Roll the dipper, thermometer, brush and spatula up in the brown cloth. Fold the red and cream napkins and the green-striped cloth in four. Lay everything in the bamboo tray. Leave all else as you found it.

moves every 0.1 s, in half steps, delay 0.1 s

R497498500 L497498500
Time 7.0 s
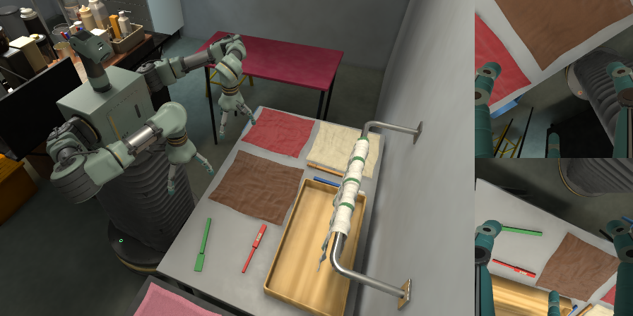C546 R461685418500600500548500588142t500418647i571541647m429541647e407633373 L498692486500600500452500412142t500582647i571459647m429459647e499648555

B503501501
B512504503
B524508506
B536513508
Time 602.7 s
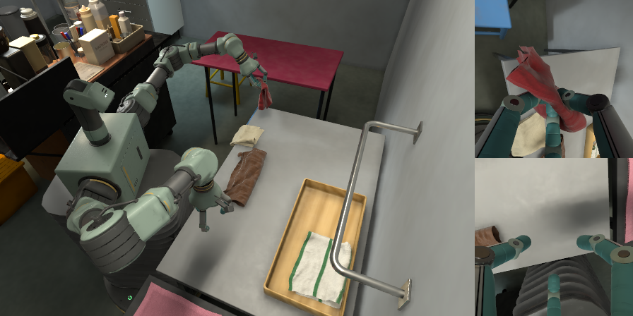C546 R480696384500600500406500465069t500457646i537521646m463521647e446623325 L533703566557580483582445516000t500511646i507496645m495496645e430668573

L509486520499458507500
L509486520499458507500
L508488521499458507500
L510488521499460507500i487508492
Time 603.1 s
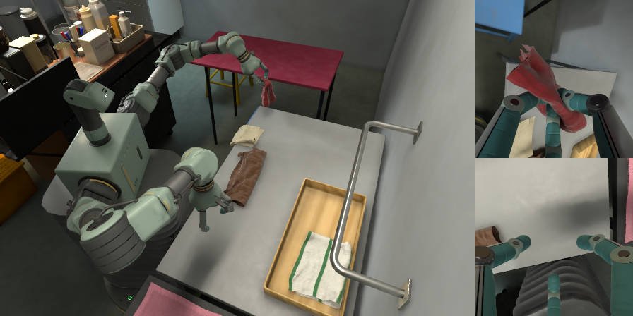C546 R480696384500600500406500465069t500457646i537521646m463521647e446623325 L535701570556583496578449535000t500511646i506496645m495496645e432666572

L509490522499458507500
L509492520500458506500
L508494518502458504500e529474484
L506496520503458503500e525480485
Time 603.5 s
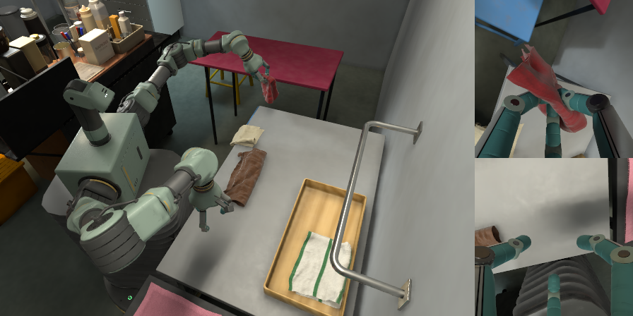C546 R480696384500600500406500465069t500457646i537521646m463521647e446623325 L537700574552585508570452553000t500511646i506496645m495496645e436663570

L506496520504458501500e526478484
L503496523506458500500e525484485
L503496523504458498500e525488485
L501496523504458498500
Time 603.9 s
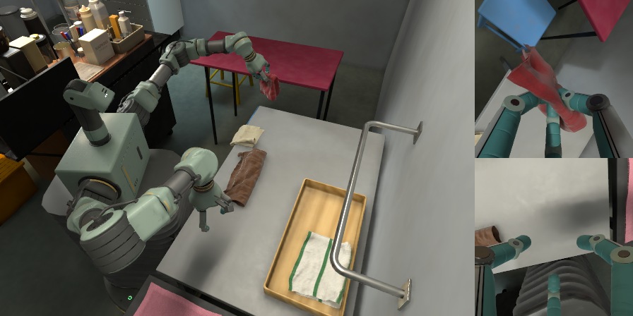C546 R480696384500600500406500465069t500457646i537521646m463521647e446623325 L538700578548585521557452567000t500511646i506496645m495496645e440660568

L501496523504458498500
L498498523506458500500
L496498524506458500500
L495496526504458498500
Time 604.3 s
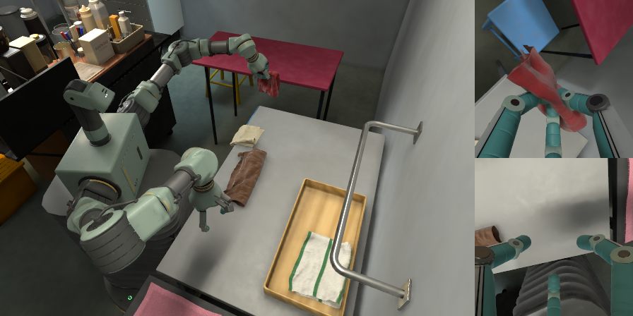C546 R480696384500600500406500465069t500457646i537521646m463521647e446623325 L538700582542584533539450577000t500511646i506496645m495496645e443658566

L495496528504458498500
L492496528504458498500
L492498528506458500500
L492498528507458498500
